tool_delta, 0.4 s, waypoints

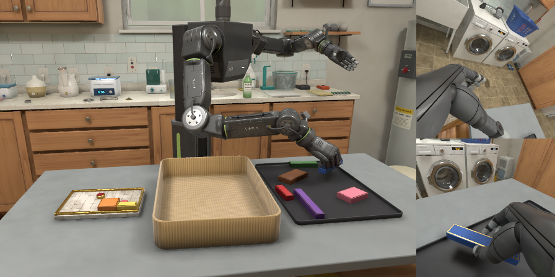R 387 366 940, 41 82 40, 69 0 -72, 11, tips 13 23 104, 12 56 105, 5 37 60, -8 34 53, -18 33 48. L 553 67 1324, -9 33 -94, -93 -36 -4, 81, tips 13 10 103, 18 -89 104, 3 -89 105, -11 -90 102, -24 -88 86. Base. Camera 1221, 0 29 96, 100 1 0

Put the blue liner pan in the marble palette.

R499487447495501507489t499503499i500497500m500500499r500500500l500500500 L500500500500500500500 B500500500
